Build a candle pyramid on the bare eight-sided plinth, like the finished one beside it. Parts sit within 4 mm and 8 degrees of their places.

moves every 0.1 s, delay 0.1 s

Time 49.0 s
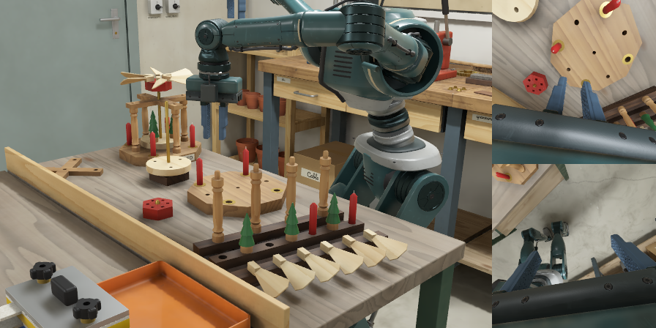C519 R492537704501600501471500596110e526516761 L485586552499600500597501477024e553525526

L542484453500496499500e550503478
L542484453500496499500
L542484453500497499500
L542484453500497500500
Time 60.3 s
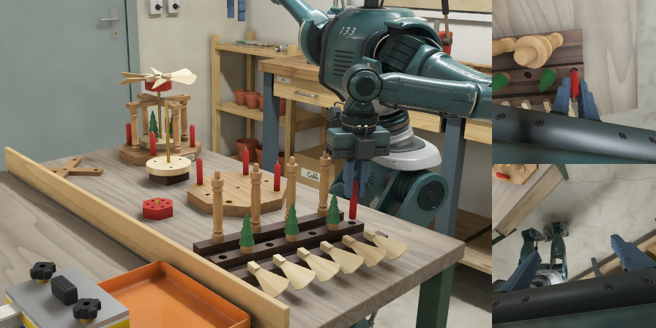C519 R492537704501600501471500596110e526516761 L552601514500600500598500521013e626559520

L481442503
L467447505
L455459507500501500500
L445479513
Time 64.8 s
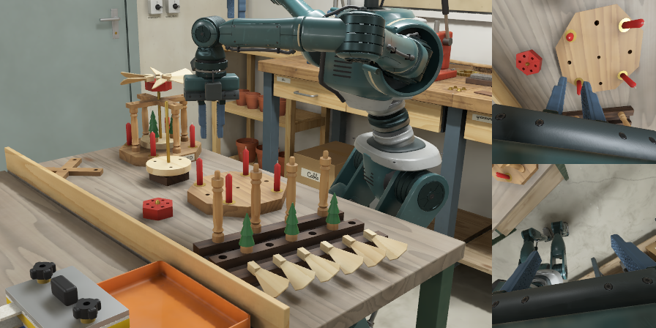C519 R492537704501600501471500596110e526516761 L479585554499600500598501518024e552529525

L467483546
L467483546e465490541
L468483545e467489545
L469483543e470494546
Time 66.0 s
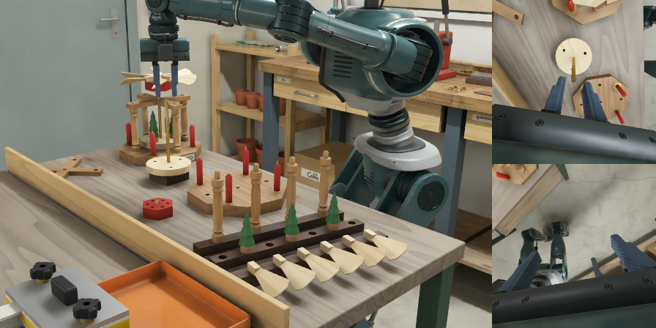C519 R492537704501600501471500596110e526516761 L452572591499600500598501518027e523524564

hold
L500502500
L500512500
L500523500
L500530499
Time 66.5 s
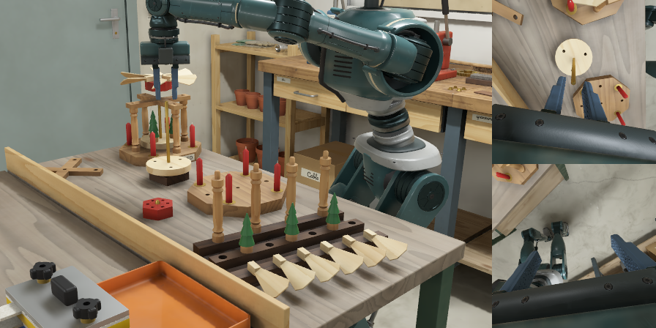C519 R492537704501600501471500596110e526516761 L452577591499600500598501518027e522526563

L500530500
L500525500
L500518500
L500509500
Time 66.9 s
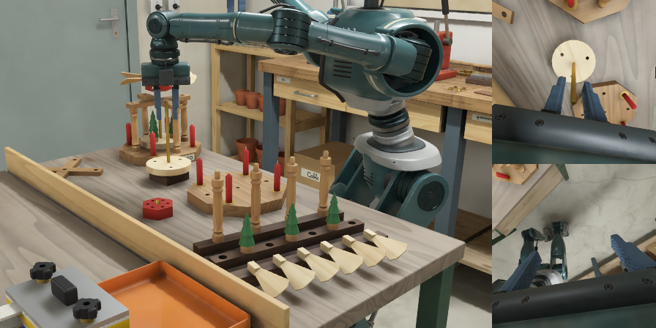C519 R492537704501600501471500596110e526516761 L452587591499600500598501518027e522530561

L500503500500500500473
hold
hold
hold
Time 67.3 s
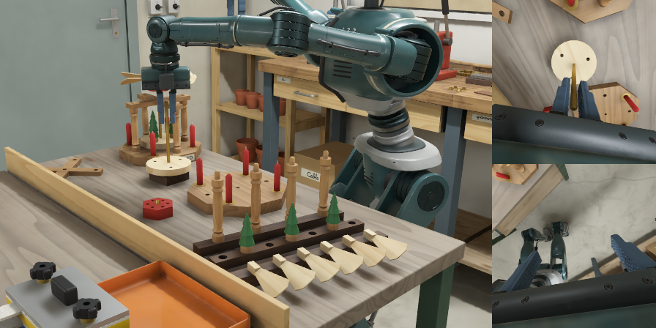C519 R492537704501600501471500596110e526516761 L452588591499600500598501518009e522531561

hold
hold
L500498500
L500489500
L501477500
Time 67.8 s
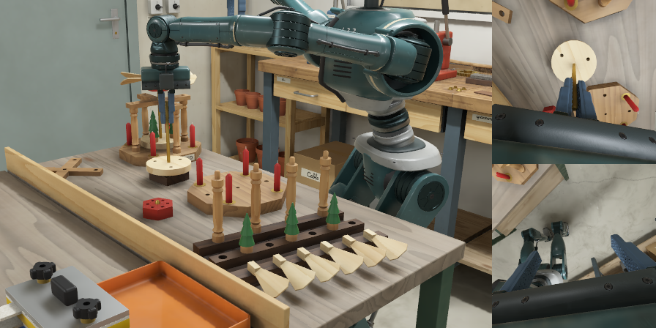C519 R492537704501600501471500596110e526516761 L452588591499600500598501518008e522531561

L503466498500498500500
L509460493500495500500
L524463482500487500500
L539470471500478500500e531475458
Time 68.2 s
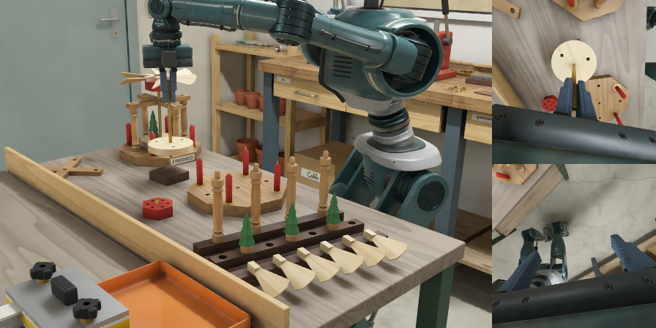C519 R491537704501600501471500596110e526516761 L457571588499600500596501527008e526523557

L548478464500473500500e540478451
L552484463500471499500
L554489462500470499500
L553495462500470499500
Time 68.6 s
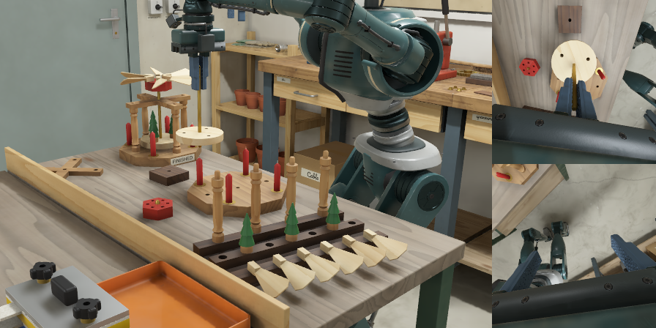C519 R492537704501600501471500596110e526516761 L475564574499600500580501560008e540516541

L546513467500474499500
L537531474500479499500
L522539484500487499500
L509536493e509512490
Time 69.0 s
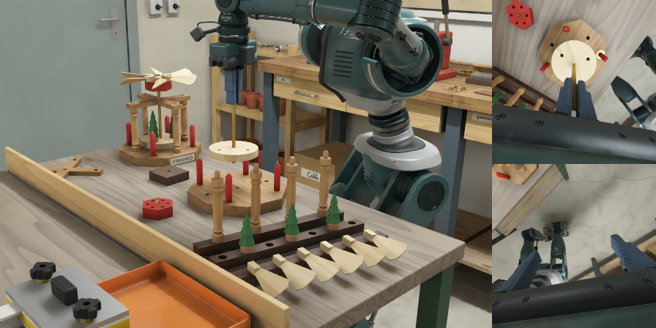C519 R492537704501600501471500596110e526516761 L494572561499600500555501584008e558519526

L502525498500499500500e502506497
L501513500
L500504500
hold
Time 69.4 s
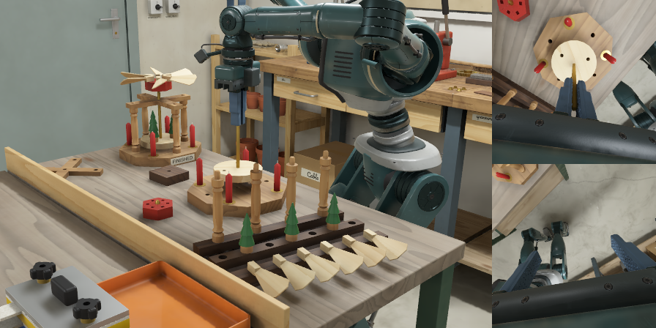C519 R492537704501600501471500596110e526516761 L495581561499600500553500585008e560523523

hold
hold
L500503500
L500506500
L500509500
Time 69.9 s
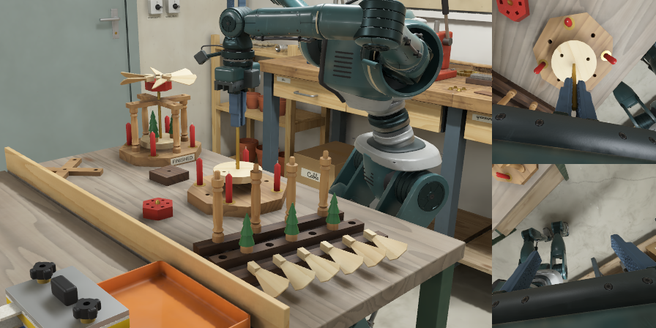C519 R492537704501600501471500596110e526516761 L495582560499600500553501585008e560523523

L500510500
L500510501
L500510500
L500506500
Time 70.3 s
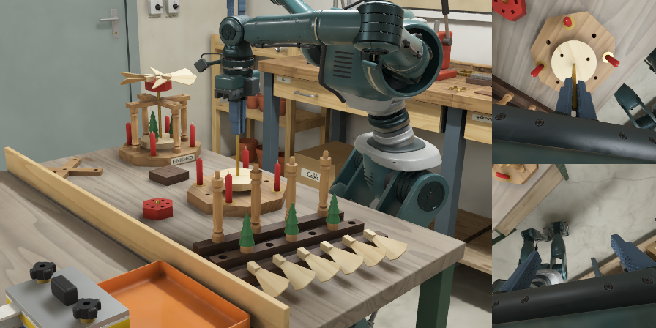C519 R492537704501600501471500596110e526516761 L495587561499600500553501585008e560525523

L500502500
hold
hold
L500501500500500500514
hold
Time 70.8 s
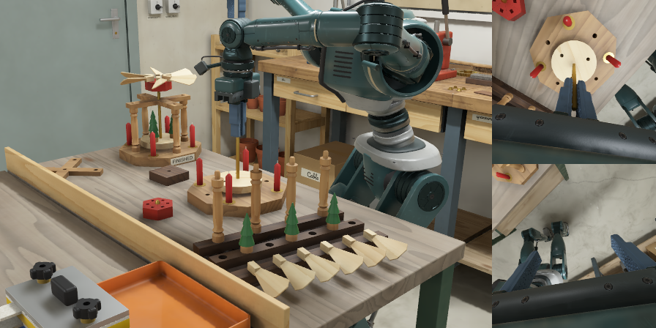C519 R492537704501600501471500596110e526516761 L495587561499600500553501585013e560525522

hold
hold
L500493500
L500482500
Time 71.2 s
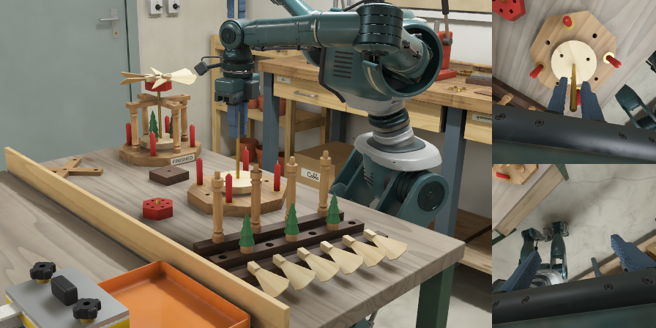C519 R492537704501600501471500596110e526516761 L495587561499600500553501585022e560525522

L500469500
L500458500500499500500
L500453494500494499500e505482505
L501452485500486498500e506481505
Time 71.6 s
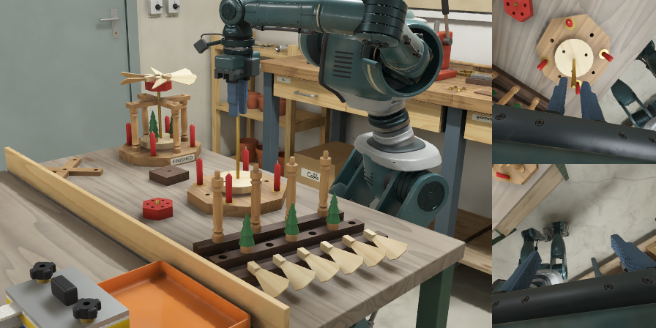C519 R492537704501600501471500596110e526516761 L495572560499600500552500586022e561521523

L503466474500477497500e508488502
L504489464501468496500e510499496
L504508457501462495500e510506493
L504514455500461494500
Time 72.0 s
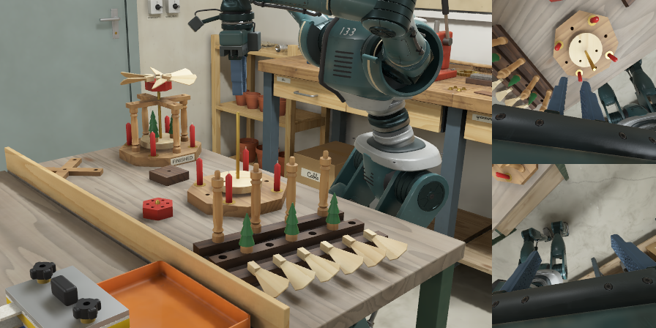C519 R492537704501600501471500596110e526516761 L496562548504600502515498599022e564517524

L504514457500461494500
L503514458500461495500
L503515457500461495520
L503514457501461496500
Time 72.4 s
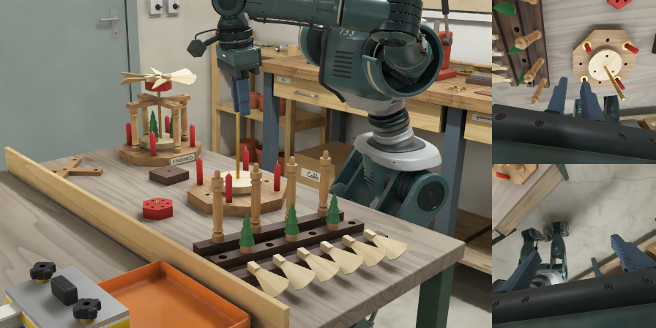C519 R492537704501600501471500596110e526516761 L498568529510599507458498591022e567521521

L503514458502461497500
L503514458503461498500
L502514459504462498500e500507497
L501514458504462498500
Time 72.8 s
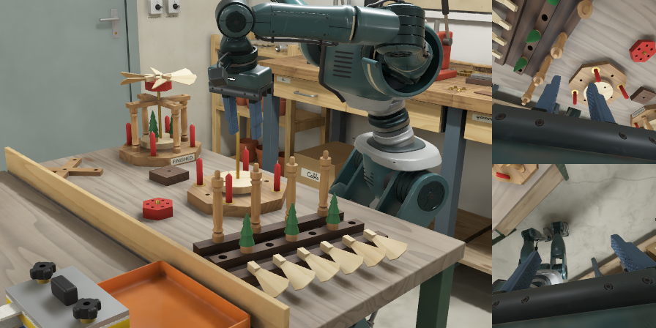C519 R492537704501600501471500596110e526516761 L500575508507598518411498545042e568526519

L500513458504462499500
L500514458504461499500
L501519460504463499500
L501528465504469499500
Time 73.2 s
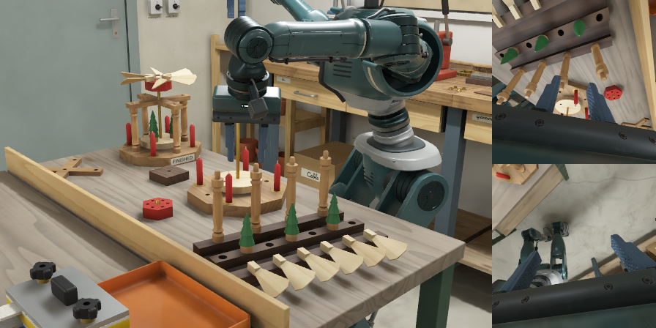C519 R492537704501600501471500596110e526516761 L501582490496597526401498489042e565531518

L500533475502478499500
L499533488501489499500
L499526496500496500500
L500516499
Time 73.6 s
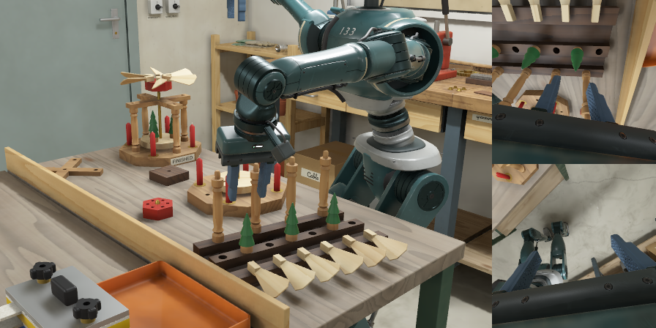C519 R492537704501600501471500596110e526516761 L501594483491596527405500469042e562537518

L501507500
L500502500
hold
hold
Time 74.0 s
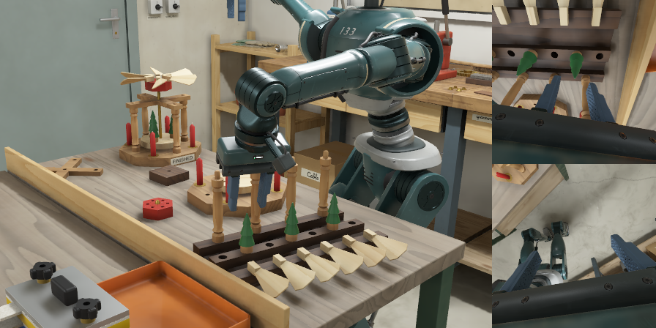C519 R492537704501600501471500596110e526516761 L501597483491596526405500469042e563539518

L500500500
L500505500
L500514500
L500522500
L500528500
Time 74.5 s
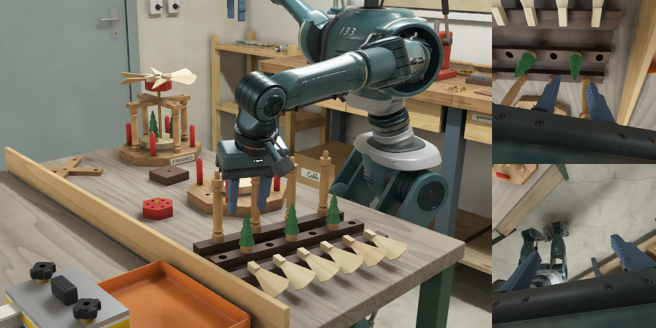C519 R492537704501600501471500596110e526516761 L501600483491596526405500469042e563540518

L500529500
L500527500
L500522500
L500516500
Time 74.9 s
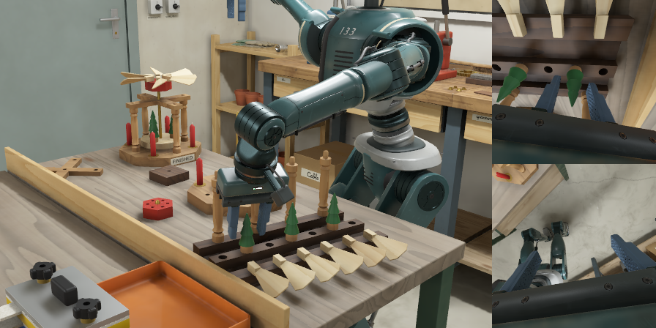C519 R492537704501600501471500596110e526516761 L501612483491596526405500469042e562545518

L500510500
L500504500
L500501500500500500460
L500500500500500500460
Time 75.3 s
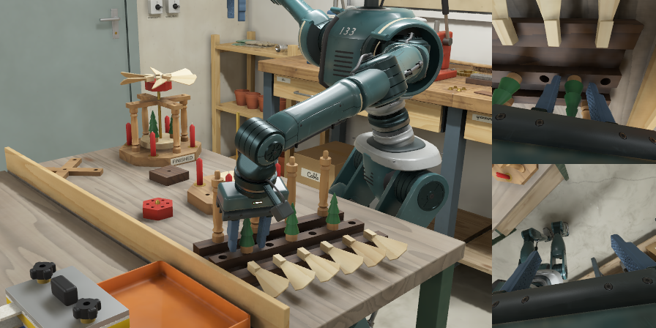C519 R492537704501600501471500596110e526516761 L501616483491596526405500469041e561548518

L500500500500500500463
hold
hold
hold
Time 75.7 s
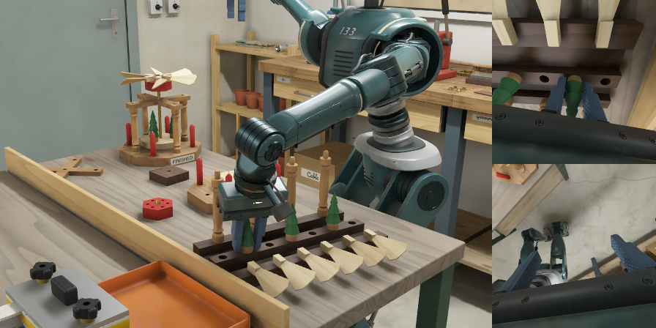C519 R492537704501600501471500596110e526516761 L501616483491596526405500469026e561548518

L500494500
L500484500
L500472500
L500460500
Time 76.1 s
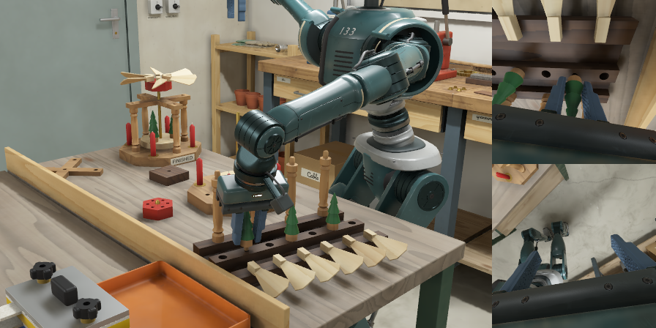C519 R492537704501600501471500596110e526516761 L501612483491596526405500469026e562546518

L499450504500502500500e504475501
L499445510500504500500e504472501
L497447522500510500500
L494458537501517500500
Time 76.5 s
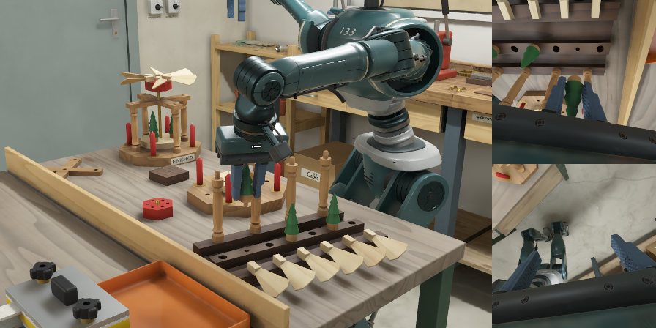C519 R492537704501600501471500596110e526516761 L500588488492596527403499476026e565534518

L492474550501523500500
L491490557500527499500
L491499560500528499500
L490503561501528500500e491492506
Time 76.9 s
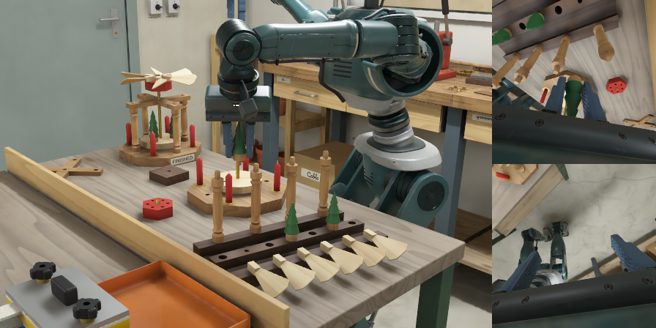C519 R492537704501600501471500596110e526516761 L496581508502596528400500508026e566529518

L490503560501528500500
L491503560501528500500
L490506560501528500500
L491511558500527500500
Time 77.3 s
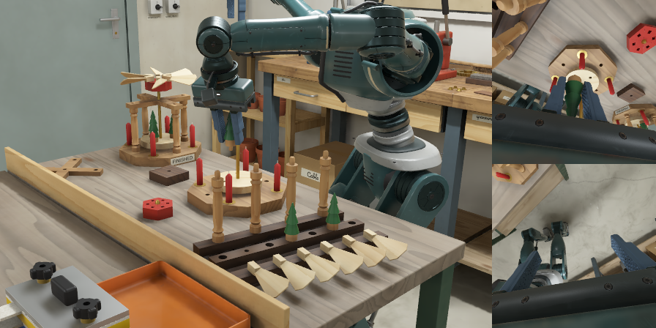C519 R492537704501600501471500596110e526516761 L492582534514596525412500548026e561526521

L492522550500524500500
L494536538501518500500
L495543525501512500500
L497540512e489513504
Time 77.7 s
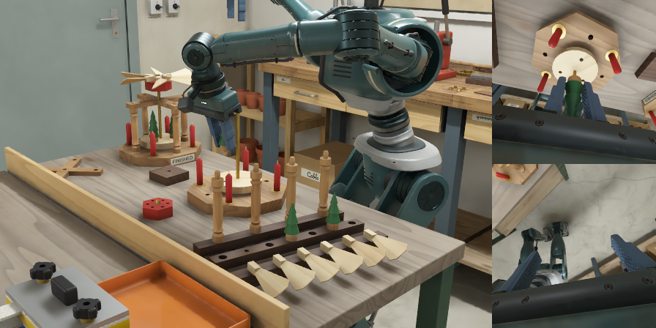C519 R492537704501600501471500596110e526516761 L488596555522596519434500575026e548530527

L499529504500502501500e496508501
L500517501
L500508499
hold
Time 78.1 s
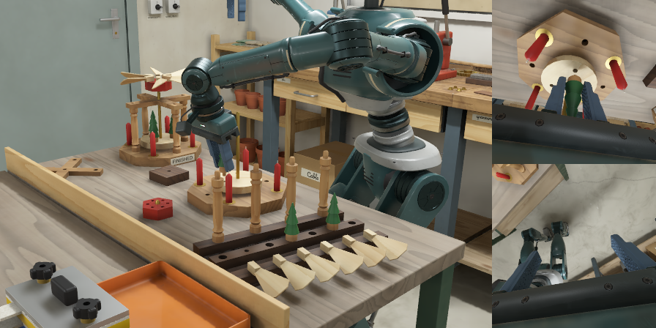C519 R492537704501600501471500596110e526516761 L488605556521596519435500576026e547533528

hold
hold
L500502500
L499505499
L499507499
